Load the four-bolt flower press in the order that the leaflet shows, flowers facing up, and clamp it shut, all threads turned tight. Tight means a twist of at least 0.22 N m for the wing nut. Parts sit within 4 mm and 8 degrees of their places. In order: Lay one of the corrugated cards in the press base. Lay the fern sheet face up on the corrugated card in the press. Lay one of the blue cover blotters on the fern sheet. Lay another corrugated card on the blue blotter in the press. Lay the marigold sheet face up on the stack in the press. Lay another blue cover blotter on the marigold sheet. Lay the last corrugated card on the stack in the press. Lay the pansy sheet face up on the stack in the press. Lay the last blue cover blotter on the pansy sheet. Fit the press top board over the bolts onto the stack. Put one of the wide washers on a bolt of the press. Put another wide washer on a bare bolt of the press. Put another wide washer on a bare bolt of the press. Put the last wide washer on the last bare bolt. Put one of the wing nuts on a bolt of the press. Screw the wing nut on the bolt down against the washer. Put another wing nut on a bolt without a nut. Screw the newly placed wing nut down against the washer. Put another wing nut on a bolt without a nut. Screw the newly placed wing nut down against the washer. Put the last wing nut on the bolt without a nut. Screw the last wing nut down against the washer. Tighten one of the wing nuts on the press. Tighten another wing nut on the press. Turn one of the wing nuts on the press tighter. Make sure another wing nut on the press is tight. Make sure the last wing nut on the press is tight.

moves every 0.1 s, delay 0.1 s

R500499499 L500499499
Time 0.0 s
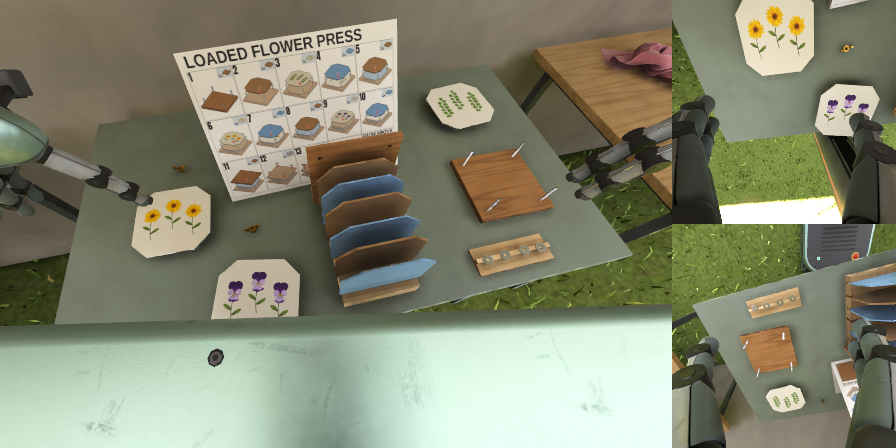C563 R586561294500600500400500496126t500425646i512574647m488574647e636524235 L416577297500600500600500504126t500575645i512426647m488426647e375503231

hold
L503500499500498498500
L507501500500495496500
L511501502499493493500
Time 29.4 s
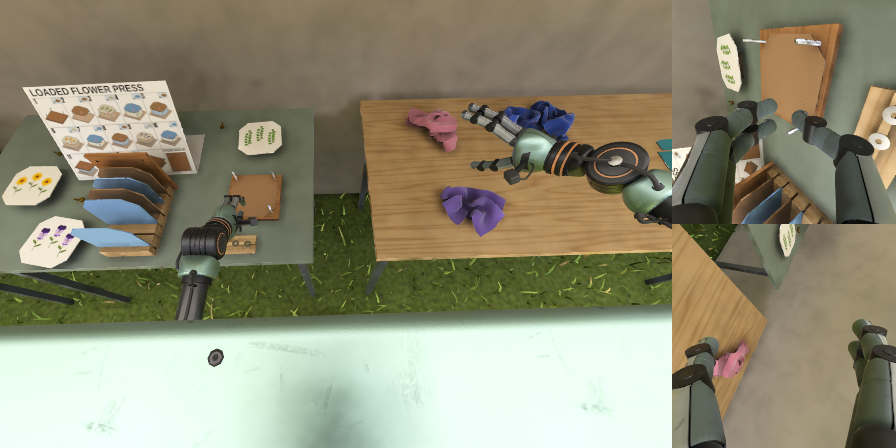C563 R578616358443543570459411521126t500425646i512574647m488574647e637569245 L429672347497567574502574433014t500516646i512485647m488485647e432628225

R538544491503521500500
R538541485502519499500
R537538481501517498500
R535534478501516497500
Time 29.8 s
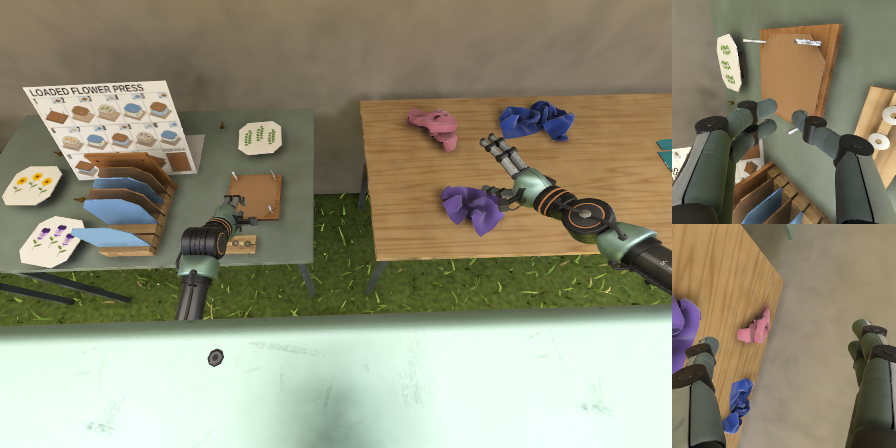C563 R595635354466539585467410528126t500425646i512574647m488574647e634577236 L429672347497567574502574433014t500516646i512485647m488485647e432628225

R531529477501514497500
R526524478500511496500
R520518482500509497500
R515513485500507498500
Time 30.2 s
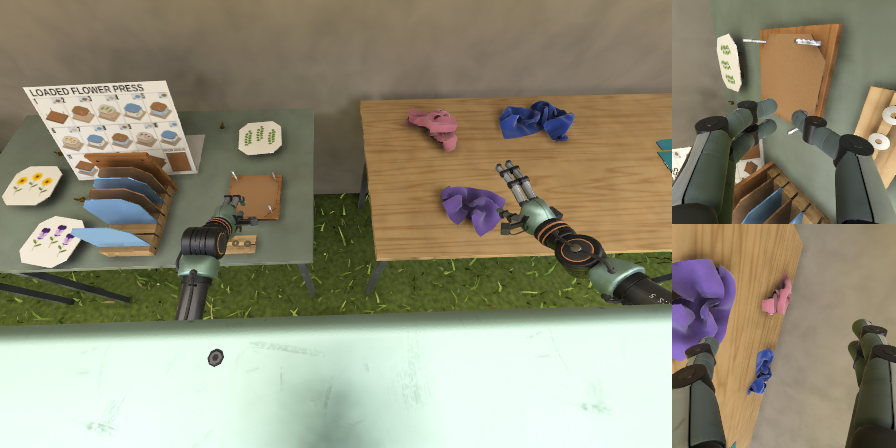C563 R607647347483540590468411533126t500425646i512574647m488574647e633580229 L429672348497567574502574433014t500516646i512485647m488485647e432629225

R509507490500504498500
R505503494
hold
hold
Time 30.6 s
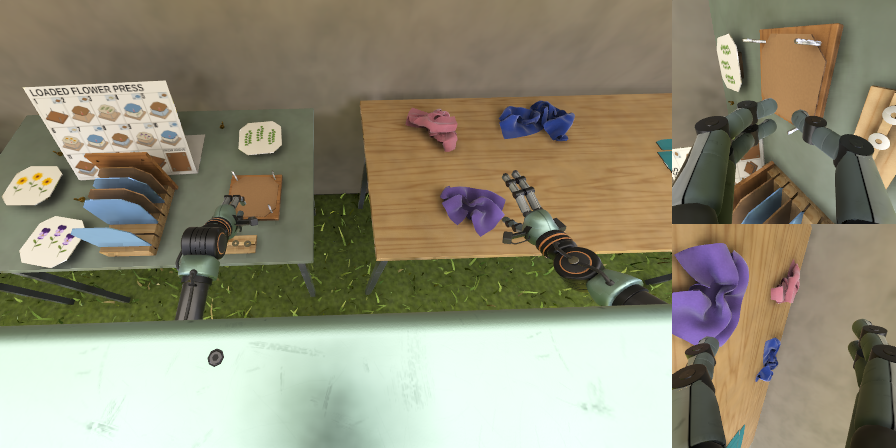C563 R612651342491540591469412535126t500425646i512574647m488574647e632581226 L429672348497567574502574433014t500516646i512485647m488485647e432629225

hold
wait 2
R498498498
R497498498
hold
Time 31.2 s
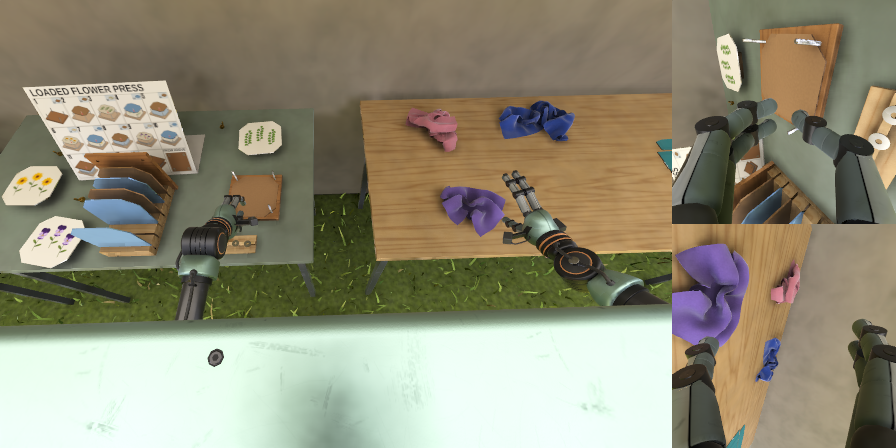C563 R612651342490540591468412535126t500425646i512574647m488574647e632580226 L429672348497567574502574433014t500516646i512485647m488485647e432629225

R499498499
hold
hold
Rt500497498i500504498m500504498
Rt500488493i500512494m500512494
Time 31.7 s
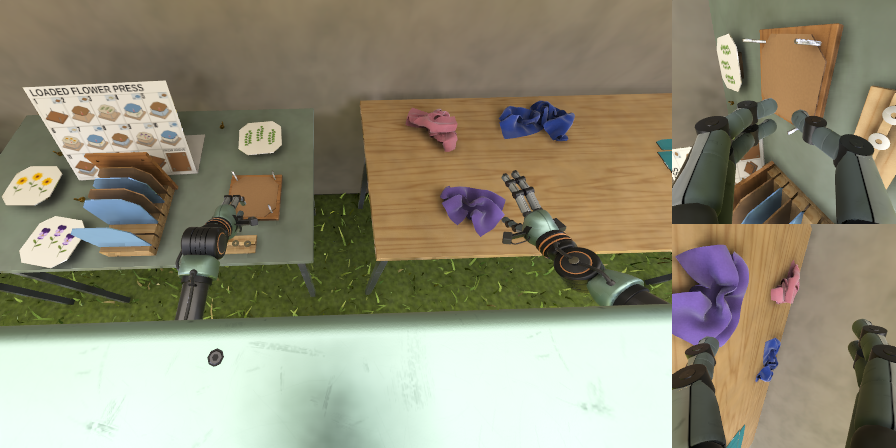C563 R612651342490540591469412535126t500425646i512574647m488574647e632580227 L429672348497567574502574433014t500516646i512485647m488485647e432629225

Rt500479486i500522487m500522487
Rt500477482i500524484m500524484
Rt500483486i500518487m500518487
hold
